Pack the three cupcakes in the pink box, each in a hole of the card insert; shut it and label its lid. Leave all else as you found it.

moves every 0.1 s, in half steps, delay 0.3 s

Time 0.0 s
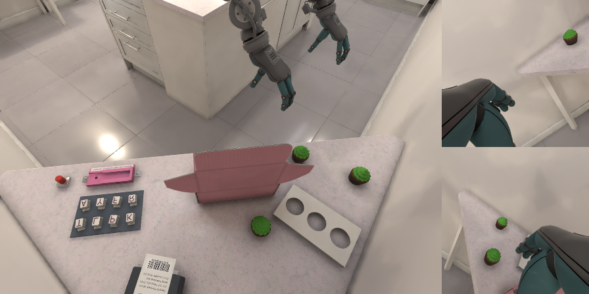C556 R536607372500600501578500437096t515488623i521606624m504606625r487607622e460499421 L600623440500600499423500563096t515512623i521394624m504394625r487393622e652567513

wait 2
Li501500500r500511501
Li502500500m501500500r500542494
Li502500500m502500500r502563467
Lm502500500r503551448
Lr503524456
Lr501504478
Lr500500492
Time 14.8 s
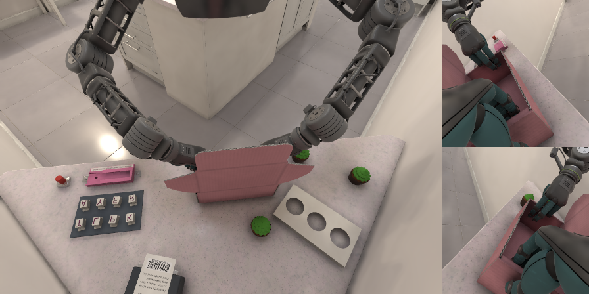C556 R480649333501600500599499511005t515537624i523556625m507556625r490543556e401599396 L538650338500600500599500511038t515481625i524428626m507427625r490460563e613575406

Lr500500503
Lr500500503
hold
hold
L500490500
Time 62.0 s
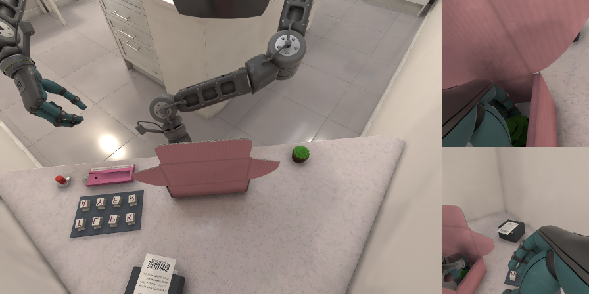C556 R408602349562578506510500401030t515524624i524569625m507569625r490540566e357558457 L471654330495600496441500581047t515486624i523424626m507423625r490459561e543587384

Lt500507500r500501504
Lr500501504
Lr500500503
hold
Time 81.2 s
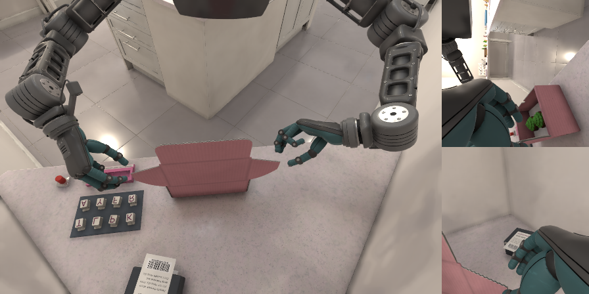C556 R441614312561579506509500400030t515524624i524569625m507569625r490540566e379590418 L541617323435567463549500413030t515476624i524431625m507430625r490460566e617574399

R513518502 L487514492
hold
hold
hold
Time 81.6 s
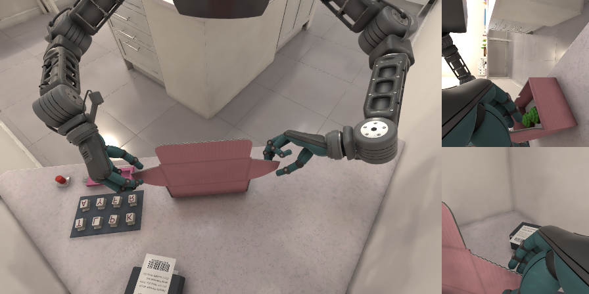C556 R448622314561579506509500400030t515524624i524569625m507569625r490540566e381593418 L535623320435567463549500413030t515476624i524431625m507430625r490460566e611577395

Rt500505500i500495500m500495500 Lt500495500i500504500m500504500
hold
Ri500495500m500495500 Li500504500m500504500
Rt500504500i500494500m500495500 Lt500496500i500504500m500505500
Rt500504500i500495500m500495500 Lt500496500i500504500
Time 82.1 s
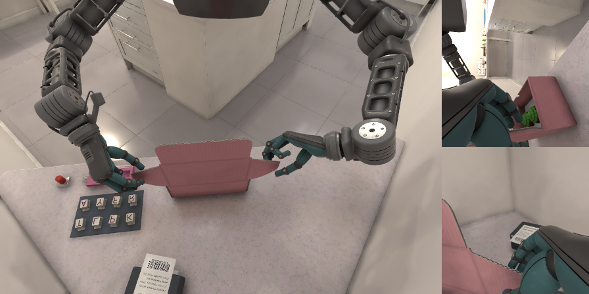C556 R448622314561579506509500400025t515527624i524567626m507567625r490540566e381593418 L534623320435567463549500413026t515474624i524433625m507432625r490460566e610578395

Ri500494500m500495500 Li500504500m500505500
Rt500504500i500494500m500495500 Lt500496500i500505500m500505500
Rt499504500i500494500m500495500 Lt500496500i500505500m500505500
Rt499504500i500494500m500495500 Lt500496500i500505500m500505500
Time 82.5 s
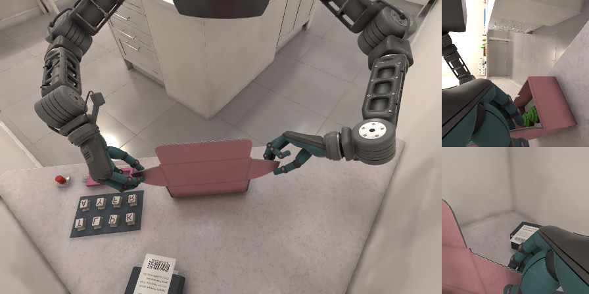C556 R448622314561579506509500400014t516532624i524560626m507561625r490540566e381593418 L534623320435567463549500413016t515468624i524438625m507438625r490460566e610578395

Rt500504500i500494500m500495500 Lt500496500i500505500m500499500
Rt500505500i500499499m500495500 Lt500496500i500505500m500499500
Rt500505500 Lt500501500i500505500
Rt501505498i499495498m499498498 Lt500497499i499501499m500504499
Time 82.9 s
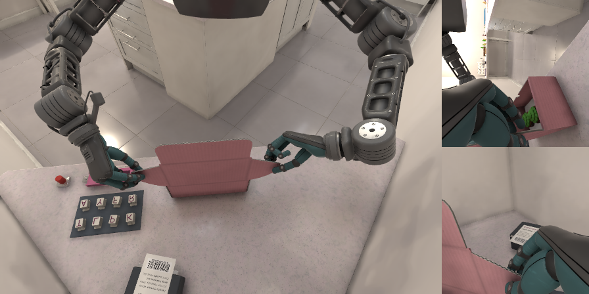C556 R447622313561579505509500400003t515536624i524554626m507554625r490540566e381593418 L534623320435567463549500413006t515464624i524444625m507442626r490460566e610578395

Rt501510496i498492498m499496497r500500498 Lt501492497i499502498m499507498r500500498
Rt502514494i498489497m499493496r500500497 Lt501488496i498503498m499507497r500500497
Ri498491497
R501500502500504500500t501514495r500500497 L501500502500498500500t501489497i499504499m500507497r500500497
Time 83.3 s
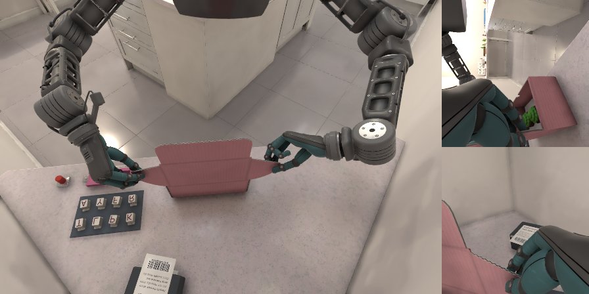C556 R447622313561579505509500400000t515538625i524553626m506553626r490540566e381593418 L534623320435567463549500413003t515463624i524447625m507442625r490460566e610578395

R501500504500512500500r500500497 L499500504500494500500t502488496i499505498m500508497r500500497
R501500508498520501500 L500500506500492500500
R500502511498528501500r500500497 L499500509500488500500i499505498r500500497
R500502513500534500500 L498500511500486500500
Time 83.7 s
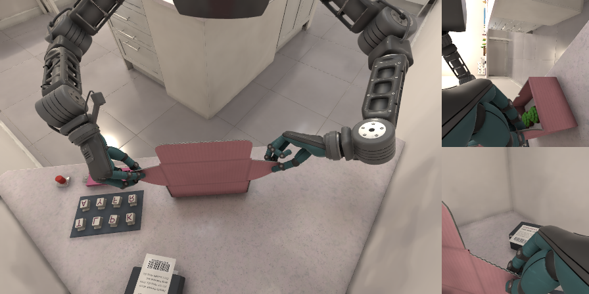C556 R447622314561579504506500400000t515538624i525551626m506551625r490540562e381593418 L534623320436567462550499413001t515461624i523448625m507443625r490460562e611578395

R501500515500538500500r500501497 L498500511500484500500
R502500516500538500500 L496500514500484500500t501488495m499508496r500499498
R502500518500536500500 L494500519500482500500
R505500521500534500500t503514495i498494498r500501499 L491500522500480500500
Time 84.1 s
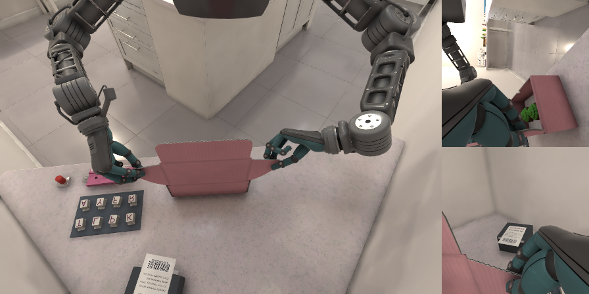C556 R447622315561579490485500401000t514538624i524550625m506552625r490540559e378593423 L534623322439567457557499418000t515461624i523448624m507443625r490460559e614578398

R508502523500536500500e505516509 L489500523500478500500i500504499r500499499e528488526
R510500522499536498500m499491495r500501499 L488500521501478502500
R514500521499536498500 L486498520501478502500
R516500522500536500500 L483500519500478500500t501487496i499503499r500499499
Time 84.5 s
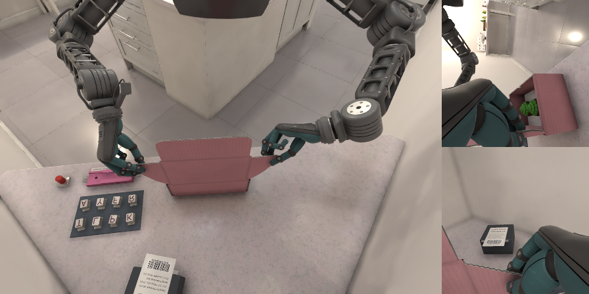C556 R448622319556579475459500409000t514538624i524550625m506553626r490542557e377596426 L533623325446567449568499427000t515461624i523449624m507444625r490459557e620577404

R515500520500536500500 L483500517500478500500
R520500521500534500500 L481502517500478500500
R524500521500532500500 L475502519500480500500
R529500524500530500500 L467502522500484500500i499504498m499504498
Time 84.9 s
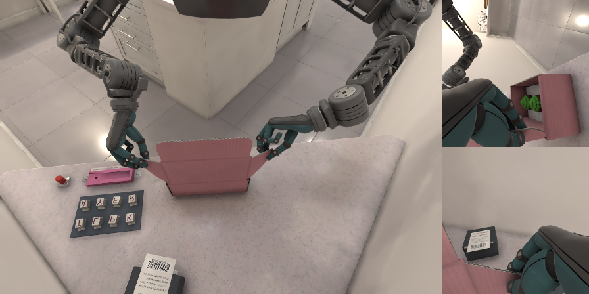C556 R449622323547579460436500423000t514539624i524550626m506553625r490542556e381601427 L531623329455567440580499439000t515461624i524449625m506445624r490457556e625575409

R535502526499528498500 L462504520498488501500
R538504525497524497500 L459506516494490502500
R542504523497522497500t503514495i497491497m500494497r500501500e545524482 L457508515494490502500t499488496i498507497e491492486
R541506521492522496500e542522485 L458512513491490505500e490492484
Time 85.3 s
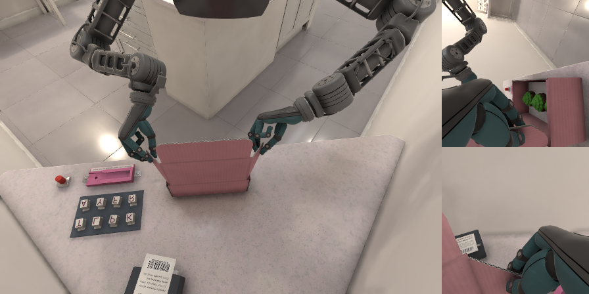C556 R453622327537578450420499440000t515538624i525551626m506552625r490542556e388608424 L526623333464567435587500451000t516460624i524447625m506446624r490457556e627573411

R538510518487518494500 L463516511484492508500i498510497m500501500
R526518520482512491500 L473522514478494510500t498489496i499509497
R512524521477504489500t500515495m499498499 L485528518472498512500
R504528522474498486500 L494534519469502513500
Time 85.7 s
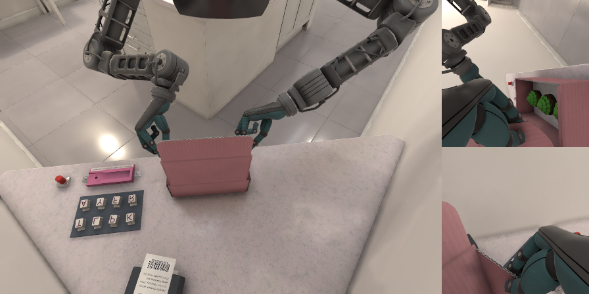C556 R460622332529574440410499456000t517538624i525553627m507550624r490543556e397613421 L517624336467561428591500458000t516460624i524444626m506448623r490457556e626572408

R499528522472496487500 L498536520466502512500
R498528520472494487500 L502538518466502512500
R495530517472492487500t499516494m500499499e469498545 L503540516467504514500
R496528512475492488500e473496537 L504536511470504512500
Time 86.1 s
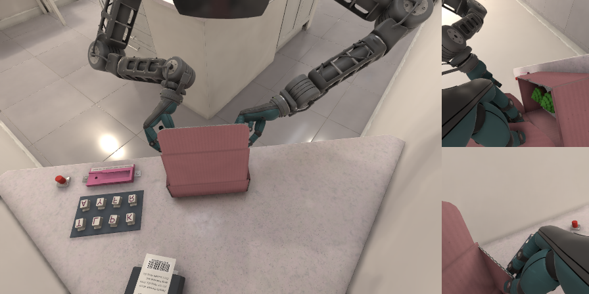C556 R462627335532560426408500460000t517537625i525553627m506549624r490543556e397617428 L515628339463541417592501460000t517460624i525444626m506447624r490457556e627575411

R496522508480494492500 L503530508477502508500
R500516506490496495500 L503522503484502503500t498490496i497510496
R503508503495496498500 L502514499
Li497511495
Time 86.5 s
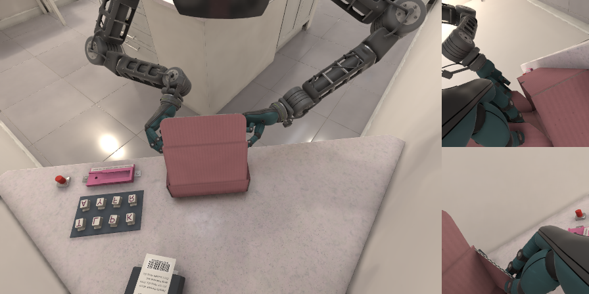C556 R461631338539541417409500457000t516537625i525553626m506551624r490543556e391618438 L516633342459517410591501459000t515460623i525444626m506446625r490457556e627579413

hold
Li498509496
Rt499508497i498494498m500499500 L499506498
Rt500499500i500501500m500499500
R504504499t500498500i500503501m500502500 L499508498
R502506499t500497500i500506501m500505500
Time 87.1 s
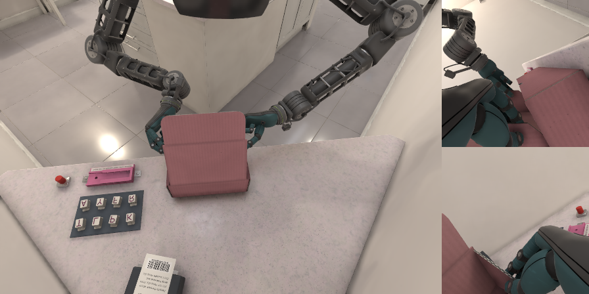C556 R460632339540537416410500457000t516537624i525553626m506551624r490543556e390618440 L516634343458512410591500458000t514460623i523445625m506446625r490457556e626581413

R500506500t500491499i501514499m500512500r500499502 L499508498
Rt499484500i499518497m500518501r500498506 L499508498t501490497i499510496
R498504501t499488500i499521495m500516502r500497507
Rt499494500i499511498m500510501r500498506 L497508499
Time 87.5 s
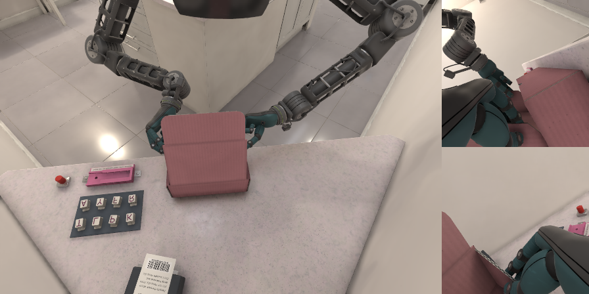C556 R461633339541537416410500456004t516534625i524555627m506552624r490543556e390618441 L516634343458512410591500458000t513460623i523445625m506446625r490457556e626581413

R498504501i500502501r500499504 L497508499
Ri500497502r500500503 L497508499
R496498508i500497501 L499508498
R497492520
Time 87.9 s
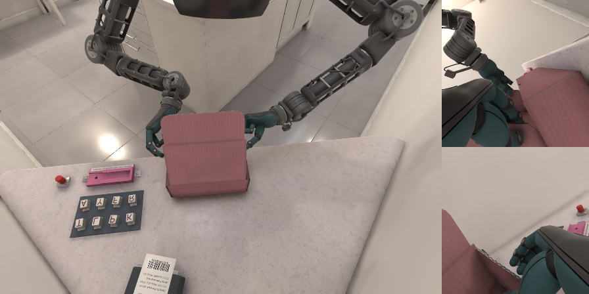C556 R461633339541537417410500456037t515521625i524576624m506571625r490540563e390618441 L516635343458512410591500458000t514460623i524446625m506446625r490457556e626581413

R495486534
R497480539501500502500
R501466538499494515500e480484505
R507446533497488535500e478476491
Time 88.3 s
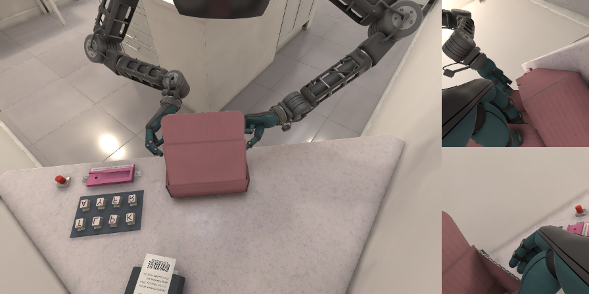C556 R460633341541537417410500456036t515521624i524573625m506572625r490540566e389618442 L516635343458512410591500458000t514460623i524446625m506446625r490457556e626582413

R521432529496482548500e485478480 L497506499
R535434526495480553500e496486472
R548440523494480555500e508496463
R560444521494480555500e523502456
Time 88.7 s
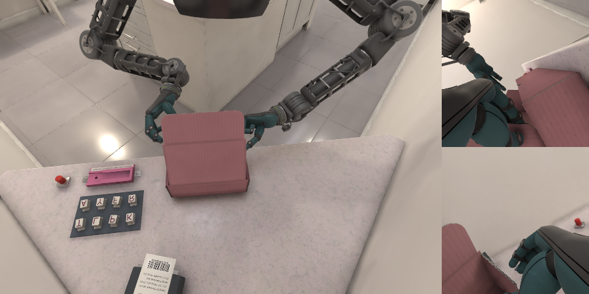C556 R461626349540542418413488452036t515521624i524572625m506572625r490540566e385615443 L516635343458512410591500458000t514460623i524446625m506446625r490457556e626582413

R565444517496480554500e531504449
R565442515496478554500e533500444
R565444511496478554500e536494439
R563448503494480555500e541488435
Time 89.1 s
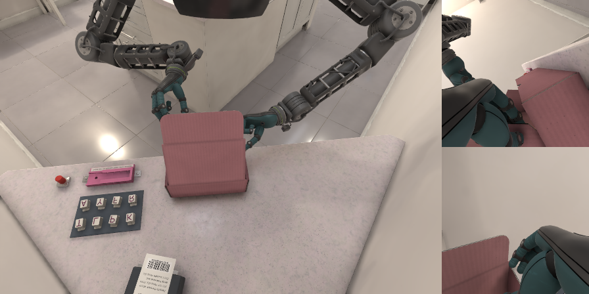C556 R470613355532553422433455442036t515521624i524572625m506572625r490540566e387613436 L516635343458512410591500458000t514460623i524446625m506446625r490457556e626582413

R565458492495480557500e542484432
R569474480496478556500e546480433
R565494469496480548500e541480443 Lt502490497i497510496
R554512460496486537500e534484458
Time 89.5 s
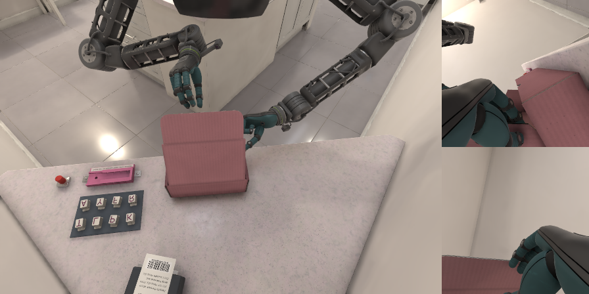C556 R484601357520561424466431436036t515521624i524572625m506572625r490540566e395612423 L516635343458512410591500458000t514460623i524446625m506446625r490457556e626582413

R535524462498490524500e523490475
R517524469e509494488
R503518480501498502500e501498497
R499508490
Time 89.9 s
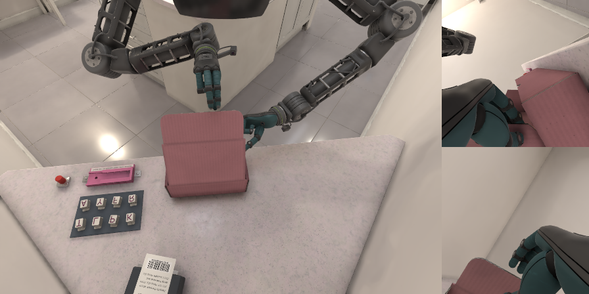C556 R497599351508564424501423436036t515521624i524572625m506572625r490540566e404609410 L516635343458512410591500458000t514460623i523446625m506446625r490457556e626582413

hold
hold
hold
hold
